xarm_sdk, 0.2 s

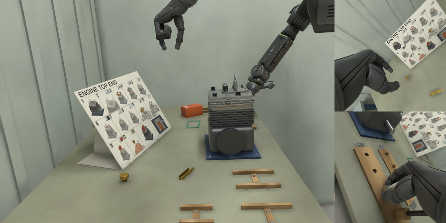R 372 -317 768, 0 1 -100, 64 77 0, 15, tips 13 25 104, 18 52 105, 4 54 105, -11 48 102, -23 49 92. L 453 269 1136, 0 0 -100, -100 0 0, 14, tips 12 -21 104, 13 -59 106, 5 -37 62, -8 -33 55, -18 -33 50. Base. Camera 113 1000 1184, 43 -86 -27, -90 -43 -8
right.set_servo_cartesian([371.9, -316.7, 768.3, 179.8, -0.4, 140.2])
right.set_gripper_position(163)
right.move_thumb(13.4, 24.8, 104.1)
right.move_index(18.1, 52.1, 105.3)
right.move_middle(3.7, 53.6, 105.2)
right.move_ring(-10.7, 47.9, 102.3)
right.move_little(-23.5, 49.5, 91.8)
left.set_servo_cartesian([453.2, 268.7, 1135.8, -179.9, 0.2, -89.9])
left.set_gripper_position(149)
left.move_thumb(12.3, -21.0, 104.1)
left.move_index(13.1, -58.7, 105.6)
left.move_middle(5.2, -36.8, 62.4)
left.move_ring(-8.1, -33.5, 55.5)
left.move_little(-18.2, -33.1, 49.6)
base.move(0.0, 0.0, 0.0)

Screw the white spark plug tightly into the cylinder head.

right.set_servo_cartesian([371.8, -317.1, 768.3, 179.9, -0.3, 140.2])
right.set_gripper_position(4)
right.move_thumb(13.3, 31.8, 102.3)
right.move_index(17.7, 48.2, 104.2)
right.move_middle(3.3, 49.9, 104.0)
right.move_ring(-10.7, 48.6, 102.3)
right.move_little(-23.3, 50.2, 91.8)
left.set_servo_cartesian([453.3, 268.6, 1136.0, -179.9, 0.1, -89.9])
left.set_gripper_position(152)
left.move_thumb(12.2, -21.1, 104.1)
left.move_index(12.4, -58.5, 105.4)
left.move_middle(5.1, -36.8, 62.6)
left.move_ring(-8.2, -33.4, 55.5)
left.move_little(-18.1, -33.1, 49.0)
base.move(0.2, 0.2, 0.0)
